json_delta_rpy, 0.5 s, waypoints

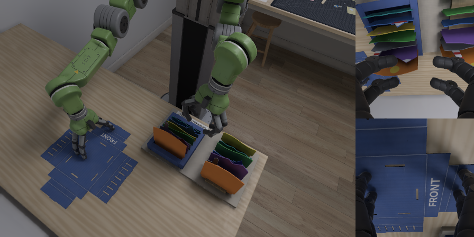R 624 -23 836, 0 15 -99, -100 -1 0, 126, tips 18 -74 146, 18 75 146, -18 74 147, -18 -74 147. L 450 307 1014, 24 -8 -97, 16 99 -4, 47, tips 18 32 131, 18 -31 131, -18 -31 131, -18 32 131. Base. Camera 811 417 1574, -50 -26 -82, -54 84 6

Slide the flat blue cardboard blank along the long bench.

{"right": {"position": {"x": -31.8, "y": -60.8, "z": -6.9}, "rotation": {"roll": 0.1, "pitch": 0.0, "yaw": 0.1}, "grip": 0.95, "thumb": {"thumb_x": 0.6, "thumb_y": 0.7, "thumb_z": 0.3}, "index": {"index_x": 0.0, "index_y": -2.7, "index_z": 1.4}}, "left": {"position": {"x": 15.8, "y": -70.6, "z": 4.0}, "rotation": {"roll": -0.2, "pitch": 0.0, "yaw": 0.2}, "thumb": {"thumb_x": 0.0, "thumb_y": -0.3, "thumb_z": 0.4}, "index": {"index_x": 0.0, "index_y": -0.7, "index_z": 0.3}, "middle": {"middle_x": 0.0, "middle_y": -0.7, "middle_z": 0.3}, "ring": {"ring_x": 0.0, "ring_y": 0.2, "ring_z": 0.3}}, "base": {"forward": -0.1, "left": 0.2, "turn_left": 0.0}}
